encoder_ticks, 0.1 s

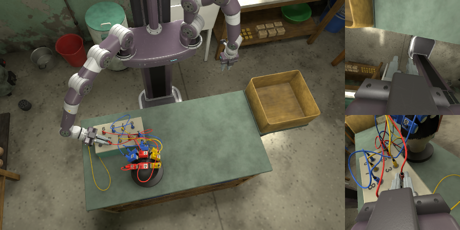R joints 47 88 6 47 -127 -82 35, 482 -383 134, 32 81 -48, 93 -37 -1, 11. L joints 50 -4 47 120 1 18 -51, 212 369 251, 0 -1 -100, -1 -100 1, 26. Torso joints 847. Base. Camera 969 -120 1446, -40 9 -91, 21 98 1
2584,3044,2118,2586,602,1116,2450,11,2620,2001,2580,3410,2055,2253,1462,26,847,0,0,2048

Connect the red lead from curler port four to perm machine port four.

2583,3044,2118,2586,601,1118,2451,26,2620,2001,2580,3410,2055,2253,1462,26,847,0,0,2048
